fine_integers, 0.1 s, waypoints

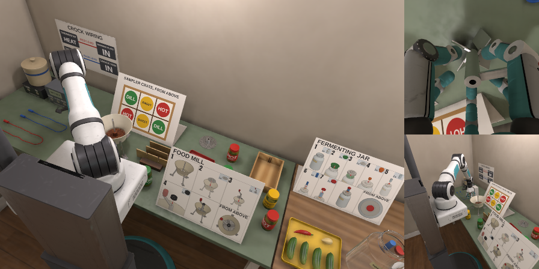R 505 457 865, 0 0 -100, 100 -3 0, 54, tips 0 -35 147, 33 -11 146, 20 28 146, -21 28 146, -33 -11 147. Base. Camera -347 -399 1924, 69 16 -71, 32 -94 10
50463,45732,86503,22492,21902,32,5362,0,-3468,14681,3324,-1064,14635,2034,2801,14640,-2077,2834,14634,-3320,-1110,14657,0,0,0

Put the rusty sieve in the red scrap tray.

50378,45680,92568,22318,21536,624,5327,0,-3477,14680,3342,-1060,14631,2049,2805,14635,-2078,2902,14659,-3330,-1124,14652,37,42,1
